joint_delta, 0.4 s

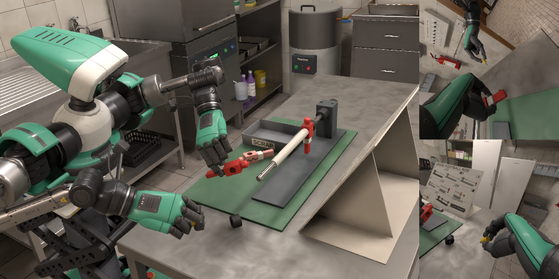R joints 107 78 -72 108 92 -46 38, 613 -254 114, 24 50 -83, 96 1 28, 7, tips 15 35 124, 24 57 125, 6 57 125, -10 43 56, -22 42 51. L joints 122 27 -81 93 91 -60 -12, 581 -60 120, 36 2 -93, -23 97 -7, 8, tips 15 -30 124, 15 -61 125, 7 -45 63, -10 -43 56, -22 -42 51. Torso joints 118. Base. Camera 1001 -807 647, -45 76 -46, 88 46 -10

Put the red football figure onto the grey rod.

R500500500500500500500493t501513496i499493498m499493497r500500500l500500500 L440440529377552512209492t502482494i503517493m500500500r500500500l500500500 B500500500
